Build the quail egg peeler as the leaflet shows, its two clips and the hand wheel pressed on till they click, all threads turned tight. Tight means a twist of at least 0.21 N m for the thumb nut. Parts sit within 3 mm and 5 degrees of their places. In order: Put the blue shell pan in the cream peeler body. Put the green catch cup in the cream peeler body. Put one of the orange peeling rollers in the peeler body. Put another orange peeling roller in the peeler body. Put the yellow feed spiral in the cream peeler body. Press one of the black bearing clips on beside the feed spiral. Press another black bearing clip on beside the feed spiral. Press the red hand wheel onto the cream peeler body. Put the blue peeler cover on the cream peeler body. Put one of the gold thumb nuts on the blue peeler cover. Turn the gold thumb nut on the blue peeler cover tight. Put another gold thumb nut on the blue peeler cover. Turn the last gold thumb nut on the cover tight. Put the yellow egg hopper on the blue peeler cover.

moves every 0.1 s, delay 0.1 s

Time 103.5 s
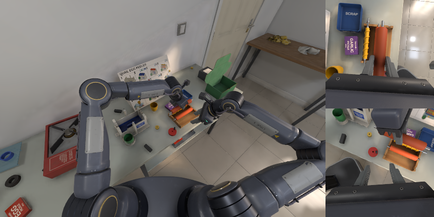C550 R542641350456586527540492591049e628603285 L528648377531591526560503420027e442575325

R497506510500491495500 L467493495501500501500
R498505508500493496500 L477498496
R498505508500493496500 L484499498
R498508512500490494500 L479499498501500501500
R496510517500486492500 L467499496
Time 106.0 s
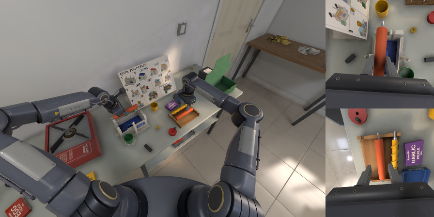C550 R538664387500600500440500580042e589607327 L445651369525591534559514420027e393567288

L501499499
R501499499 L502499499
hold
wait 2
L501508500
L502518500
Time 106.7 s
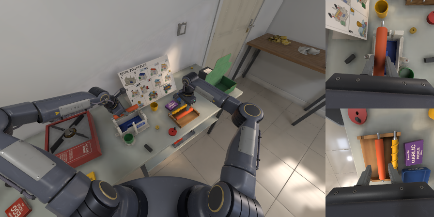C550 R538664387500600500440500580042e589607327 L446652369525591534559514420027e393567288

L502522499500501500500
L501519499
L501515499
R501500499 L500510499
L500507499
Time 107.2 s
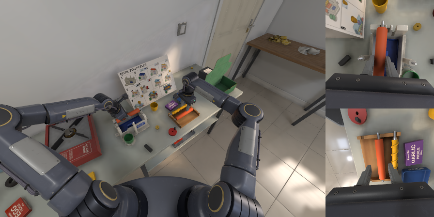C550 R538664387500600500440500580042e589607327 L446662369525591534558514420027e392571292

L500507498
R500499499 L500504499
hold
hold
hold
L500507499
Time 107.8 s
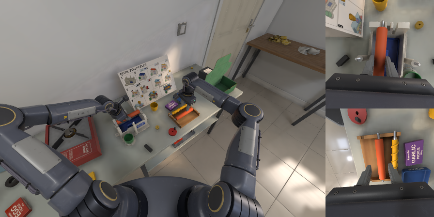C550 R538664387500600500440500580042e589607327 L446665369525591534558514420027e392572294

L500517499
L501520499
L501517499
L501514498
L500509498
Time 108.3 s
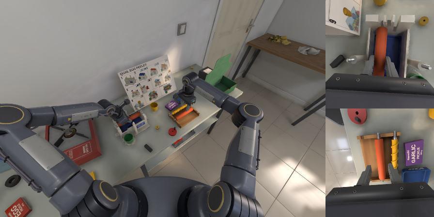C550 R538664387500600500440500580042e589607327 L446673369525591534558514420027e392576297

hold
L500501499
hold
hold
L500500499500500500510
L500500499500500500504
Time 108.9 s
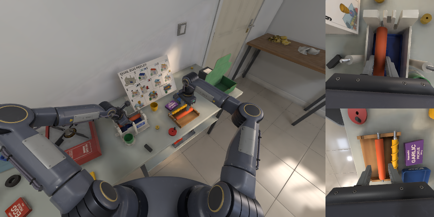C550 R538664387500600500440500580042e589607327 L446676369525591534558514420027e392577298

hold
hold
L500500499
hold
hold
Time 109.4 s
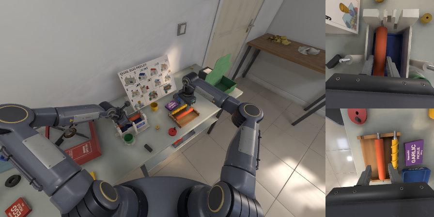C550 R538664387500600500440500580042e589607327 L446676369525591534558514420031e392577298

hold
hold
hold
hold
hold
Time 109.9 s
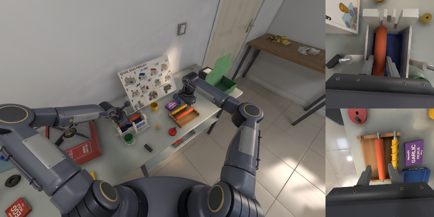C550 R538664387500600500440500580042e589607327 L446676369525591534558514420031e392577298

hold
hold
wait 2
R501511500
R501523500
R500531501
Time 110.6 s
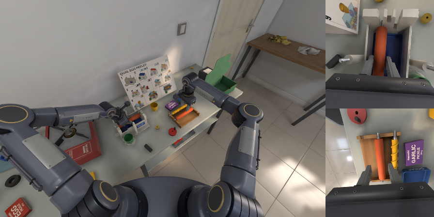C550 R538666387500600500440500580042e589608327 L446676369525591534558514420031e392577298

R500534501
R500528500
R500520499
R501510499
hold
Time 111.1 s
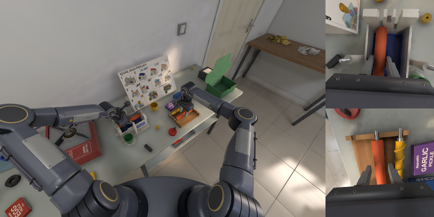C550 R538682388500600500440500580042e589616328 L446676369525591534558514420031e392577298

hold
R500499499500500500495
hold
hold
hold
R500499499500500500495
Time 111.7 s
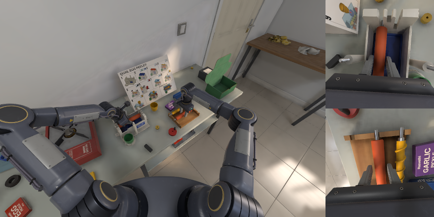C550 R538682388500600500440500580037e589616328 L446676369525591534558514420031e392577298

hold
R500499499500500500495
hold
R501499499500500500495
hold
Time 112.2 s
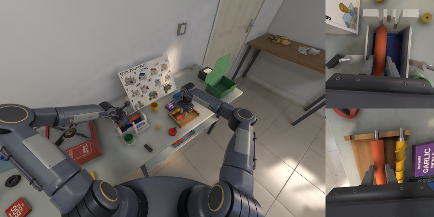C550 R538682388500600500440500580027e588616328 L446676369525591534558514420031e392577298

R500499499500500500495
hold
R500499499500500500504
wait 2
R501488499 L501486499
R500475499e501491500 L501472499e500495495
R499465498e499487500 L500464499e500485486
R495460498 L498461499e502483484
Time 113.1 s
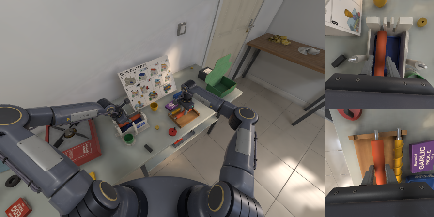C550 R538676387500600500440500580027e589614328 L446669369525591534558514420031e391576296

R487456496501500501500 L492460499
R479455493 L482463498
R472456490501500501500 L466474497
R468459490501500501500 L453486496
R464467489502500501500 L448494495
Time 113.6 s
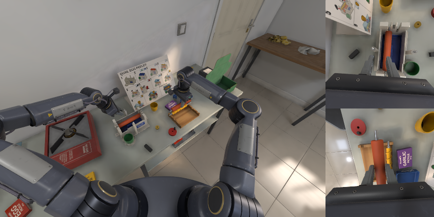C550 R528652385499600501440498580027e585602329 L435651368525591534558514420031e389568284

R460473487502500501500 L446494496
R464484488502500501500 L448494496
R470492490e482500505 L447494496
R481497493 L448494495
R487498495501500501500 L449493496
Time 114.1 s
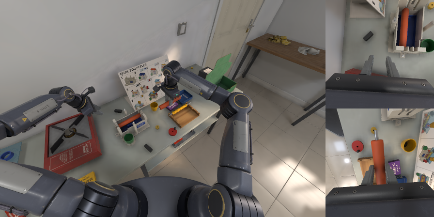C550 R509643379497600504440496580027e574596331 L406648366526590534558514420031e382572272

R483498494 L458495496
R475499491501500501500 L469496497
R465499488502500501500 L483498498
R457499486502500502500
R457499486502500502500
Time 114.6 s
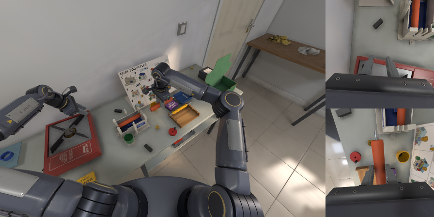C550 R494642375496600506441493580027e566596333 L388646365526590534558514420031e378577268

R463499488 L502498499
R475499492501501501500
R484499494
R485499494501500501500e488504501
R481499493501500501500
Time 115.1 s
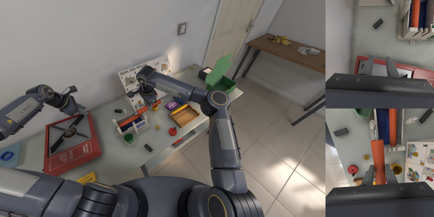C550 R478642370494600508442490581027e554595334 L389646365525591534558514420031e378577268

R471501490502500501500
R461504487502500501500
R456509485502500502500
R456512486502500502500
R465513488502500501500
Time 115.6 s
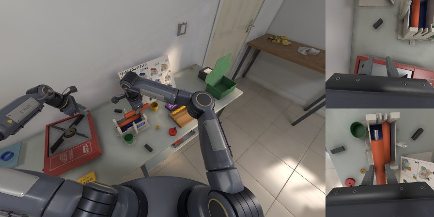C550 R459646364492599511442487580027e540597333 L389646365525591534558514420031e378577268

R474510491502500501500
R486505495
hold
R502499499
hold
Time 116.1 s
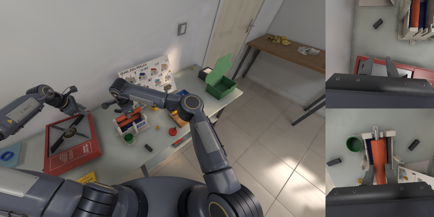C550 R449650361491599512442485580027e529599331 L389646365525591534558514420031e378577268

R501500499
R501508498
R501517497500500501500
R501521498
R501520499
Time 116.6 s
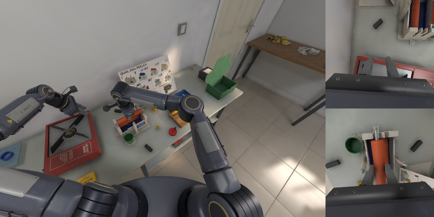C550 R449655361490599512442484580027e530601332 L389646365525591534558514420031e378577268

R501515499e498513502
R501508499e500509501
R501507499
R501507499
hold
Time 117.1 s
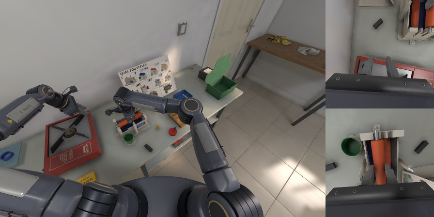C550 R449663361490599512442484580027e531606333 L389646365525591534558514420031e378577268

hold
R501499499
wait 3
R501507499
R501515499
R501517499
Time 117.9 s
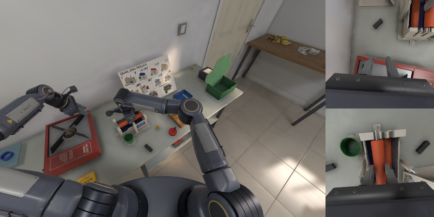C550 R449665361490599512442484580027e531607333 L389646365525591534558514420031e378577268

R501514499500500500500
R501510499
R501507499
R502503499
hold
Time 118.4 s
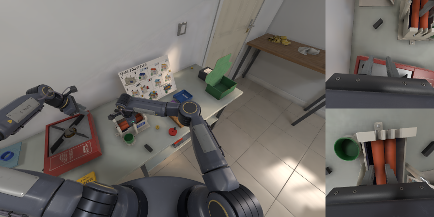C550 R449673361490599512442485580027e531611333 L389646365525591534558514420031e378577268

hold
R501499499
R501499499500500500510
R501499499500500500503
hold
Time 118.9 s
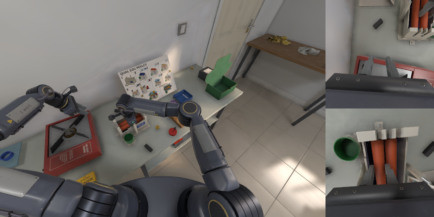C550 R449673361490599512442485580027e531611334 L389646365525591534558514420031e378577268

R502502497
hold
hold
hold
hold
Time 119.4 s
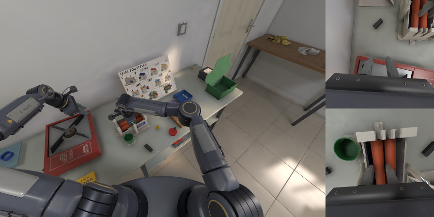C550 R449673361490599512442484580029e531611334 L389646365525591534558514420031e378577268

hold
R501488499
R501475499
R501465499
R501462498
R501461498
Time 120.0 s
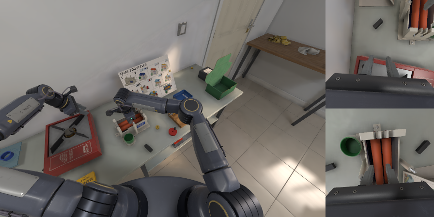C550 R449662361490599512442485580030e531606333 L389646365525591534558514420031e378577268

R501463499 L503499499500500500503
R501471499 L513499502
R501481499 L526499505500500499504
R505487498500503502500e504498501 L538499507500500498500
R509488495500506503500 L548499509500500498500
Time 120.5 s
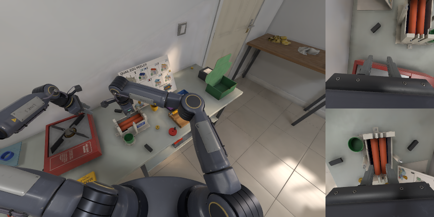C550 R449646361490599512443484580030e530597331 L396646367526590534558513420035e379576270

R516490492499510506500 L552498510501500498500
R521493489498514508500 L552498510501500498504
R523497489498515509500 L552498510500500497500
R522499489499515509500 L551498510500500497500
R522499488499516509500 L552499510500500497500
